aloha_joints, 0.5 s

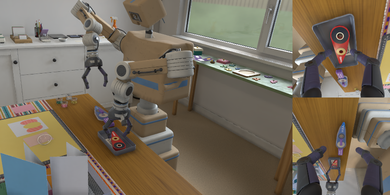R joints 133 20 -108 126 -48 22 24, 300 -70 153, 0 28 -96, -100 2 1, 79, tips 0 -48 145, 0 47 146. L joints 119 48 -120 117 -64 15 -34, 357 275 51, -4 -18 -98, 98 -22 0, 48, tips 0 32 146, 0 -33 146. Torso joints 368. Base. Camera 825 1103 620, -55 -75 -38, -82 56 8
[2.069, 0.830, -2.094, 2.033, -1.112, 0.268, -0.602, 0.38, 0.000, 0.032, 0.146, 0.000, -0.033, 0.146, 2.321, 0.351, -1.888, 2.195, -0.839, 0.378, 0.422, 0.63, 0.000, -0.048, 0.145, 0.000, 0.047, 0.146, 0.368, 0.000, 0.000, 0.000]

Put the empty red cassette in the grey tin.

[2.343, 0.869, -1.998, 2.134, -1.272, 0.532, -0.509, 0.38, 0.000, 0.033, 0.146, 0.000, -0.032, 0.146, 2.321, 0.351, -1.889, 2.194, -0.839, 0.378, 0.421, 0.62, 0.000, -0.049, 0.145, 0.000, 0.048, 0.146, 0.368, 0.000, 0.000, 0.000]
